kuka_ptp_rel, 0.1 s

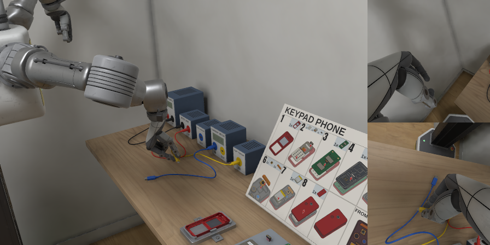R joints 51 86 -78 140 66 -61 -78, 461 -352 88, 58 -22 -79, -63 49 -60, 0, tips 17 39 135, 18 57 136, 7 48 68, -11 47 60. L joints 136 53 -86 136 -55 101 -9, 287 128 432, 5 -7 -100, -35 -93 4, 10, tips 17 -32 122, 18 -69 123, 7 -47 80, -11 -43 71. Torso joints 763. Base. Camera 4 -1395 670, 40 83 -38, 88 -46 -8

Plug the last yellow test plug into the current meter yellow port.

R: PTP_REL {A1 -1.72, A2 0.53, A3 -0.19, A4 0.34, A5 -4.70, A6 2.10, A7 -1.17}
R: SET_thumb({thumb_x -0.5, thumb_y 2.7, thumb_z -1.5})
R: SET_index({index_x 0.5, index_y -2.1, index_z -2.0})
L: GRIP(9.9)
